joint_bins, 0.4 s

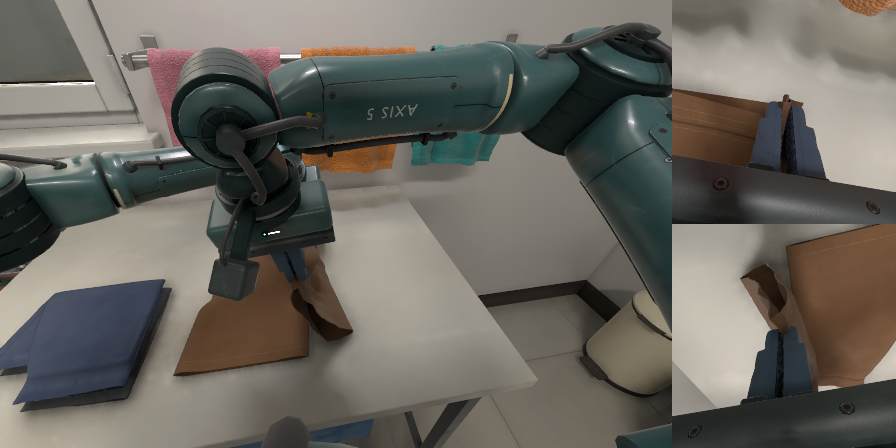R joints 112 11 -88 109 -78 98 -83, 353 1 945, 20 -13 -97, 1 99 -13, 2. L joints 96 12 -96 75 67 -64 69, 628 -14 870, 57 -14 -81, -7 -99 12, 7. Torso joints 251. Base. Camera 115 -14 1193, 79 -12 -60, -15 -99 0

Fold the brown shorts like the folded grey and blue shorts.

125 89 120 96 124 130 133 4 121 151 132 144 128 143 120 17 128 128 128 128
